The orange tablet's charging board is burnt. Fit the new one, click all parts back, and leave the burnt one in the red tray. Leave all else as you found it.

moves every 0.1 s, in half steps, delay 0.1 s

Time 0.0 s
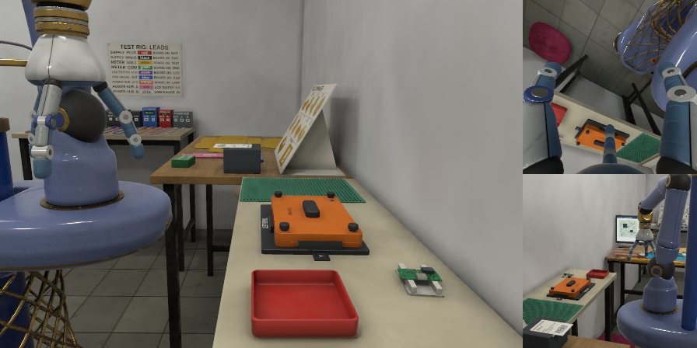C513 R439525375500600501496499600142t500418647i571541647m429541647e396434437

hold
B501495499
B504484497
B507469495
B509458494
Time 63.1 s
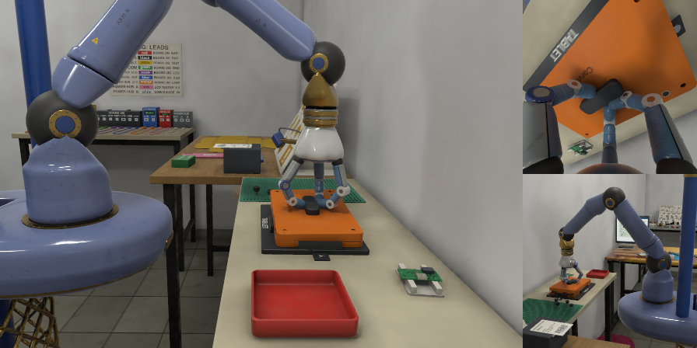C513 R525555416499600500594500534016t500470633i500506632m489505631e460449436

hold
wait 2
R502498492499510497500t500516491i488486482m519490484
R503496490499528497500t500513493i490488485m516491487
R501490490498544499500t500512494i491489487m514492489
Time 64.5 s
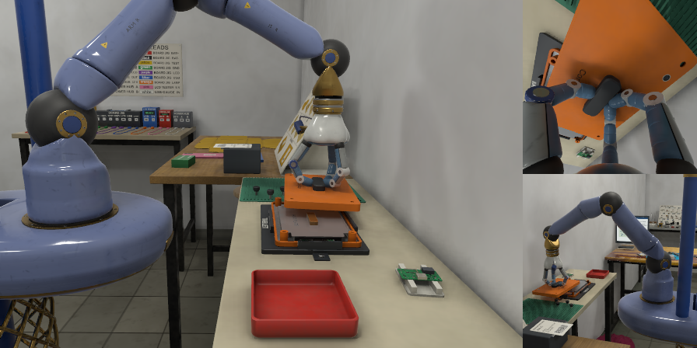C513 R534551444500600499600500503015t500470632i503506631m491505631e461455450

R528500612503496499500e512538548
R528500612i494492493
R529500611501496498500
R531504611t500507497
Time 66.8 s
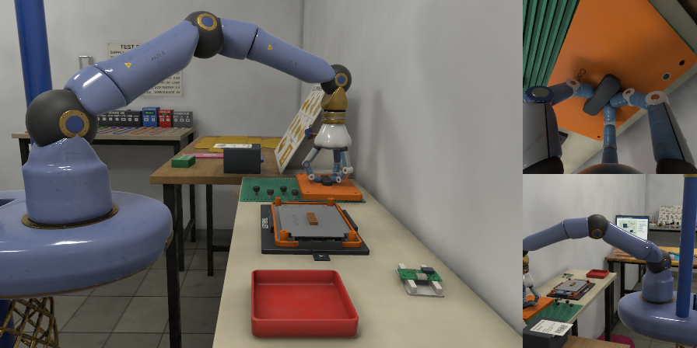C513 R545560483500600499600500507019t500468633i505507631m489506631e469474465

hold
hold
R501486498t500498500
R499470491i501500500
R490470455500502500500
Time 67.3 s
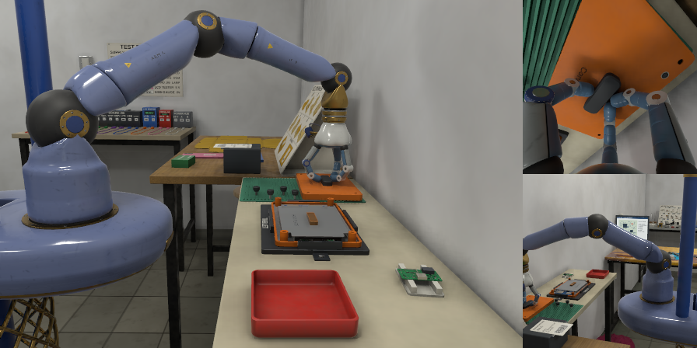C513 R545558482500600499600500507021t500467634i505507631m489506631e469474464

R479482415t500500502i504501501m496503501e476452477
R473492390500502500500t500500501i510503501m490506501
R470496387500504500500t500501500i514506501m490506501
R469498382t500502498i513505501
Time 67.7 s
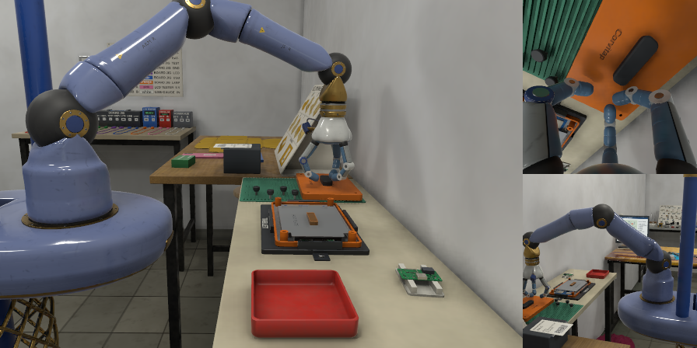C513 R540555465501600500600499505028t500466635i511508632m484509632e465465460

R471498383497504501500t500503498m496502501
R471498383t500504498
R471500383499504502500t500504499e492474460
R471500383t500504500e497478459
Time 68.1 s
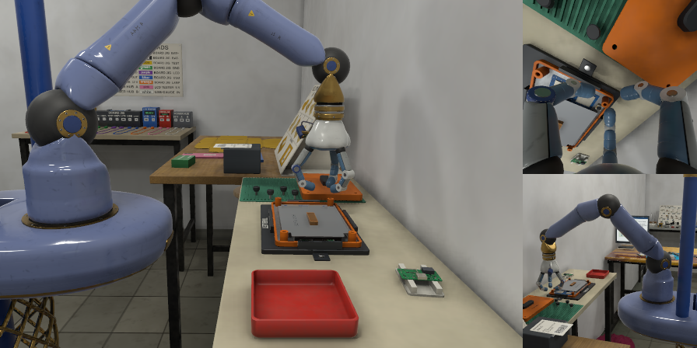C513 R534554441501600500600499503037t500470633i521513633m479512632e462456450

R471500383499502502500t500504500e497480457
R470498385497504501500e500480456
R472500392t500502500e503486459
R480504420e506492470
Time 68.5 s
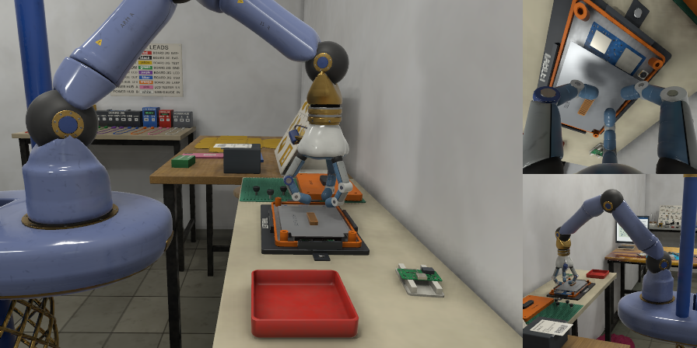C513 R527554414500600500600500500035t500474633i522513633m478512633e461450438

R488510452e508500484
R495508482500502500500e504502495
hold
R500498500
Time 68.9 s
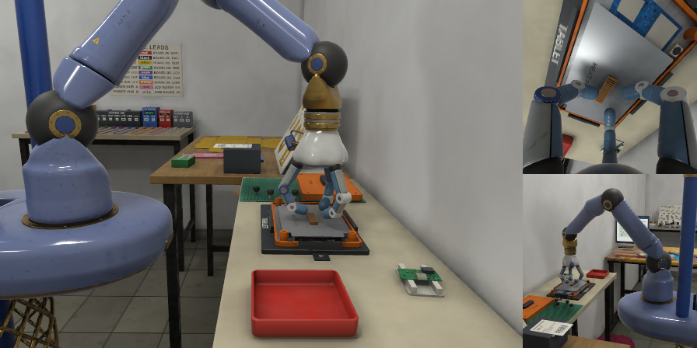C513 R525556408500600500600500500034t500475633i522513633m478512633e462450436

hold
hold
R500500500
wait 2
R499508504
R496516505500498500500
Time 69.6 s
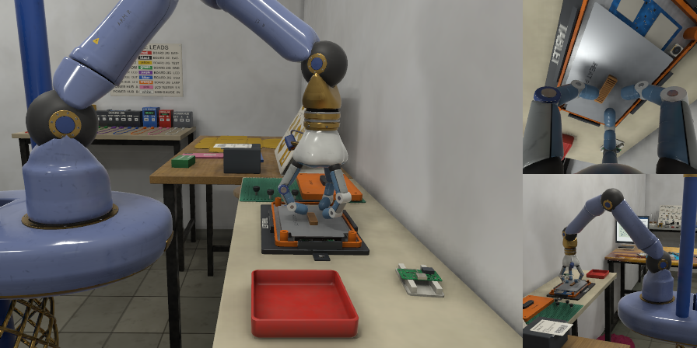C513 R525556408500600500600500500034t500475633i522513633m478512633e462450436

R499518504
R502516501
R502510501
hold
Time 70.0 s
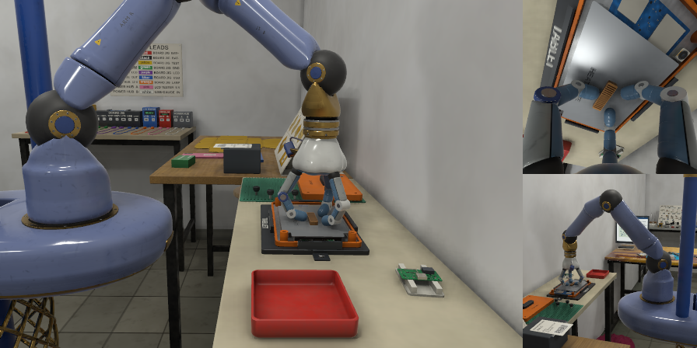C513 R525559409500600500600500500034t500475632i522513632m478512632e463452437

Rt500504500i496498500m504498500
hold
Rt500504500
Rt500499500i496498500m504498500
Ri496498500m504498500
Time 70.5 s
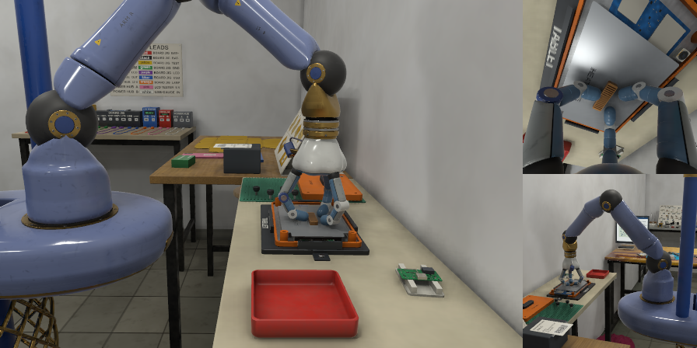C513 R525559409500600500600500500027t500478632i518511632m482511632e463451437

Ri496498500m504498500
Ri496498500m504498500
Ri496498501m504498501
Ri496498501m504498501
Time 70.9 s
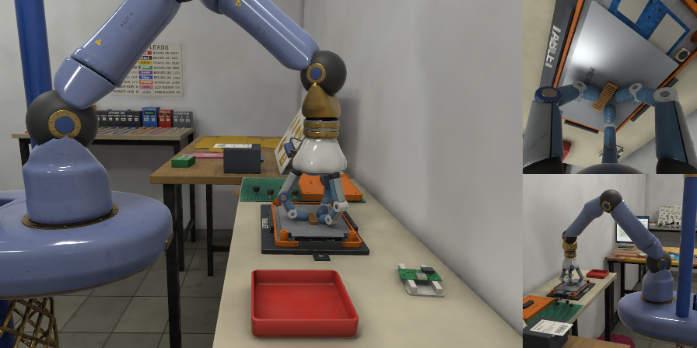C513 R525559409500600500600500500022t500477632i514508632m486508632e463452437

Ri496497500m504498500
Ri496497500m504497500
Ri496497500m504497500
Ri496497500m504497500
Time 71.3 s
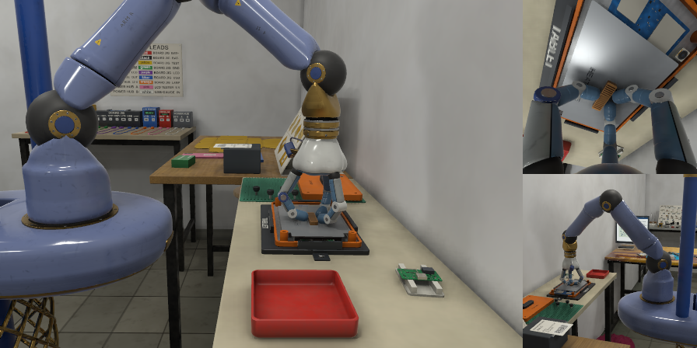C513 R525559409500600500600500500016t500476632i510506632m490506632e463451437

Ri496498500m504498500
Ri496498500m504498500
Rt500505499i497498498m503498498
Rt500510496i491495492m509495492
Rt500514493i486492486m515492486
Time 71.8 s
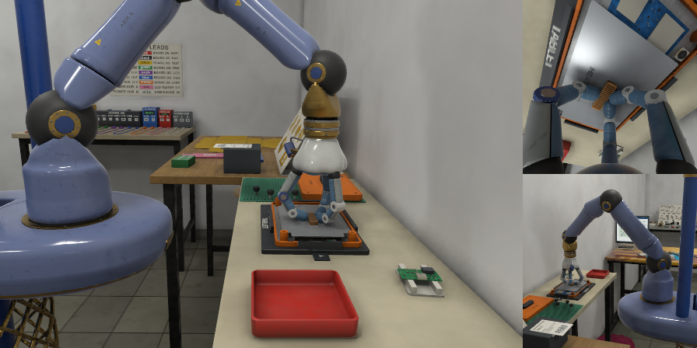C513 R525559409500600500600500500011t500476632i507504633m493504633e463451437

Rt500514492i484491485m516491485
Rt500515492i484490485m516490485
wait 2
R500500500500490500500
R501500503500478500500
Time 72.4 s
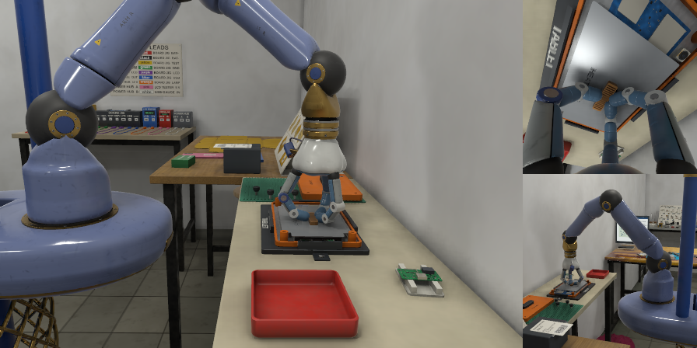C513 R525559409500600500600500501008t500479632i505505632m494505632e463451436

R501500503500470500500
R499500502500470500500
R500498500500478500500
R500494500500486500500
